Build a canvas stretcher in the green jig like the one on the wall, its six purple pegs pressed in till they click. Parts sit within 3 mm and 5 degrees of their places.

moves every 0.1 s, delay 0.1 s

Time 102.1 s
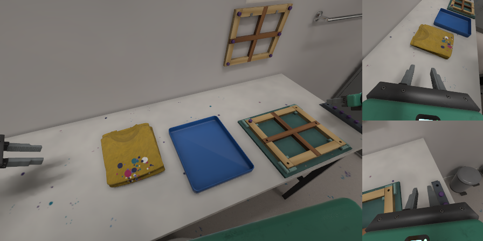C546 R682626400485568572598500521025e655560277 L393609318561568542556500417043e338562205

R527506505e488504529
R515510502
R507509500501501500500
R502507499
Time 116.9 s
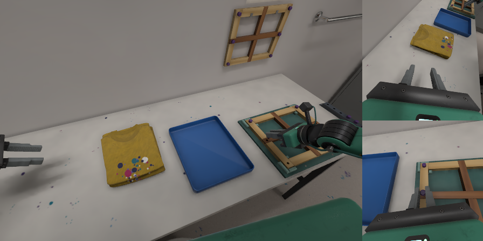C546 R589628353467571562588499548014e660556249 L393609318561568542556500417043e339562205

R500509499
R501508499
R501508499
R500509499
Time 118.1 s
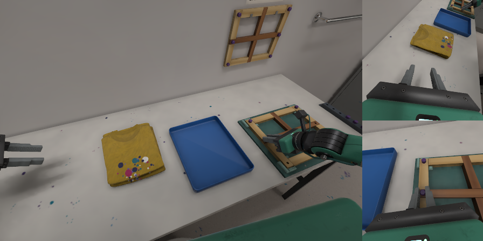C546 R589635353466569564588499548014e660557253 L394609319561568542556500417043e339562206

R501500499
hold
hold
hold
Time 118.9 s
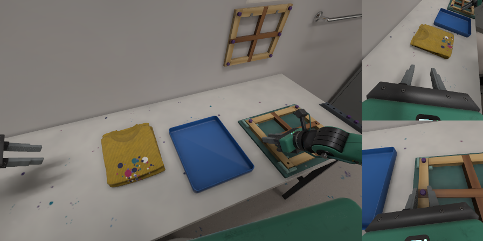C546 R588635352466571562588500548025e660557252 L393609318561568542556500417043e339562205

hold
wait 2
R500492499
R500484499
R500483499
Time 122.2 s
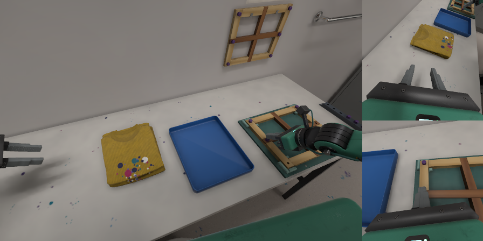C546 R588631352467571562588499548000e660556251 L393609318561568542556500417043e339562205

R520482506500500500526e501497485
R534485510500502500500
R545492513501503501500
R552497515501504501500
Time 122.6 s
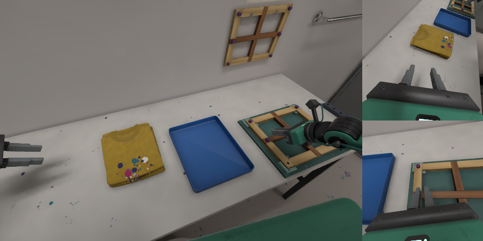C546 R597626355468571562588499547021e660555246 L393609318561568542556500417043e339562205

R553498516501504500500
R552499516501504500500e500501497
R552499516501504500500e500507499
R553498516501504500500e501508499
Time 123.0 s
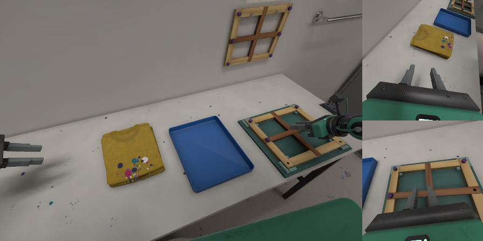C546 R620626362471570565591499541026e659553243 L393609318561568542556500417043e339562205

R552498515501505500500e500507504
R551498516501505500500e501508507
R552499516501504500500
R553497516501504500500
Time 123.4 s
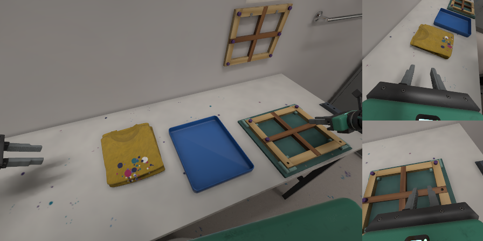C546 R643625369475569568594499535026e660556244 L393609318561568542556500417043e339562205

R553499516501505500500
R552499516501505500500
R552498516501505500500
R552498515501505500500
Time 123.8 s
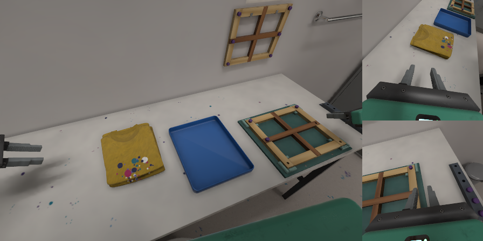C546 R667625376479568570596500529026e659559251 L393609318561568542556500417043e338562205

R552499515501505499500
R548501514501504499500
R541503513501503500500
R529508509
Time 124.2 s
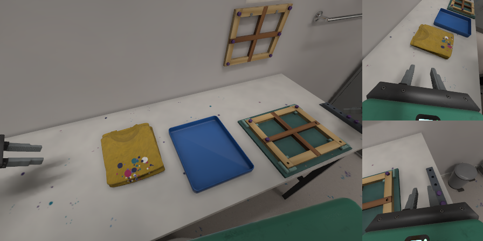C546 R689625383484568572597499523026e658560264 L393609318561568542556500417043e338562205

R517511504
R507510501
R501506499
R500503499
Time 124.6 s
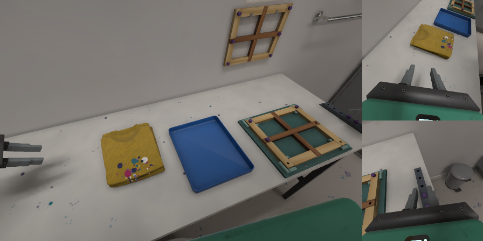C546 R698629386485567572598499522026e656560274 L393609318561568542556500417043e338562205

hold
R499499499
hold
R499499499
R500505499
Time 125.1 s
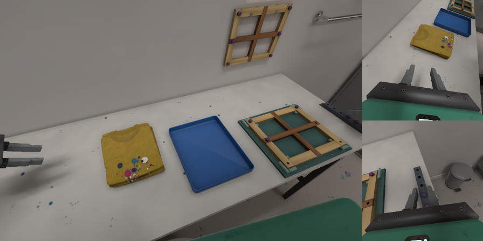C546 R698630386485567572598499521026e655561275 L393609318561568542556500417043e338562205

R500511499
R499512499
R499508499
R500503498500501499500
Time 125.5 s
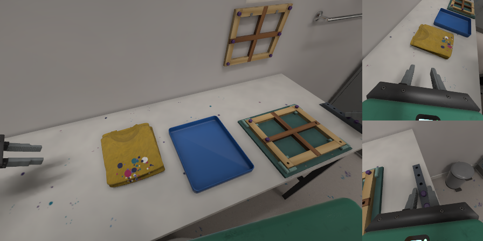C546 R698635386485567572598499521026e655561277 L393609318561568542556500417043e338562205

R500500499
hold
R499499499500500500474
hold
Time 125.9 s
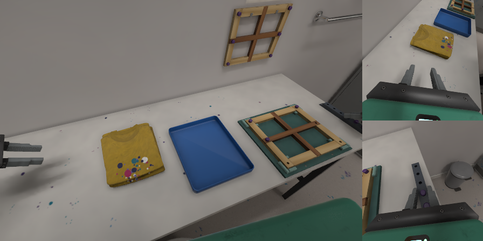C546 R698636386486567572598498521026e655561278 L393609318561568542556500417043e338562205

R500498499
hold
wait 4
R498498498
hold
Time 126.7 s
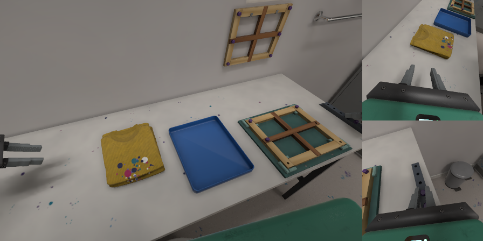C546 R698636386486568572598498521014e655561278 L393609318561568542556500417043e338562205

hold
R499498499
hold
R499496499
R499488499
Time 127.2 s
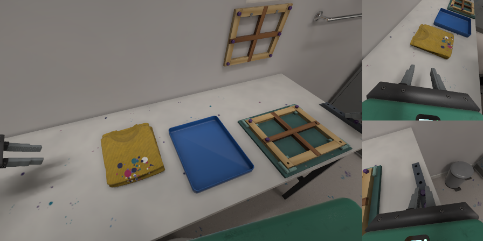C546 R698636385486568572598498520014e655561277 L393609318561568542556500417043e338562205

R499478499
R500468499
R500461499
R499453501
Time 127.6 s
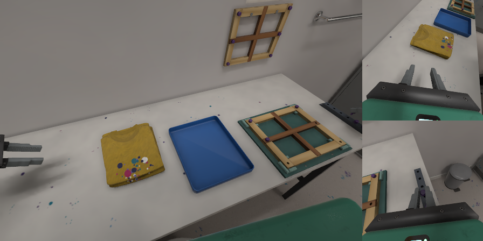C546 R698625385486568572598498520014e656560273 L393609318561568542556500417043e338562205

R498450507
R494460522
R487476534
R470490522
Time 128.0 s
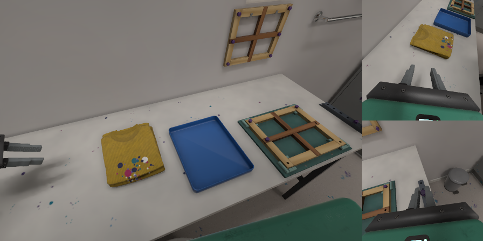C546 R696608393486567573598499521014e656559272 L393609318561568542556500417043e338562205

R456497497
R452496477e509505455
R451496470e507508454
R451499469
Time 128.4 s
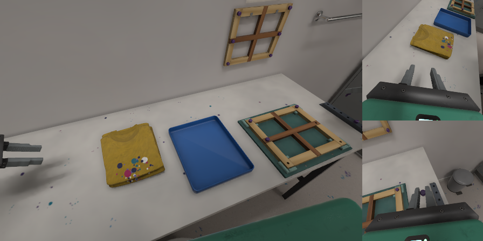C546 R678606391486567573598498520014e658559265 L393608318561568542556500417043e338561205

R451502470
R455511470
R461520473
R475533482e500502488 Le500500500
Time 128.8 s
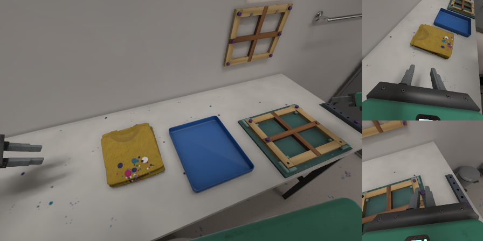C546 R658609379486567573598498520014e660561248 L393609318561568541556500417043e339562205

R488540492
R496535497
R499525498
R500515498
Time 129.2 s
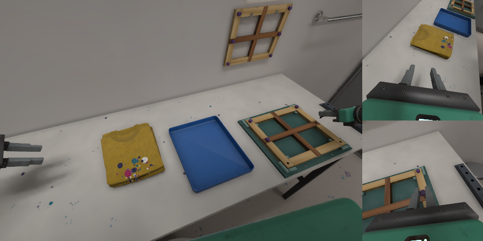C546 R653624376485567573598499521014e659561246 L393609318561568541556500417043e338562205

R500507498
R500502499
hold
hold
